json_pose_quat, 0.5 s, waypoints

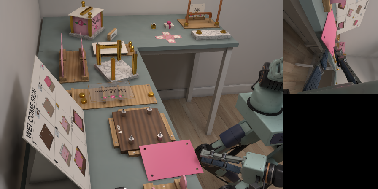R 410 259 27, 74 -64 -19, 31 8 95, 24. Base. Camera 823 893 761, -21 -80 -57, -97 21 6
{"arm": {"position": [0.410, 0.259, 0.027], "rotation": [0.608, 0.653, 0.410, 0.188], "gripper": 0.024}, "base": [0.000, 0.000, 0.000]}

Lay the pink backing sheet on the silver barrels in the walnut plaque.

{"arm": {"position": [0.434, 0.239, 0.018], "rotation": [0.636, 0.630, 0.402, 0.190]}}
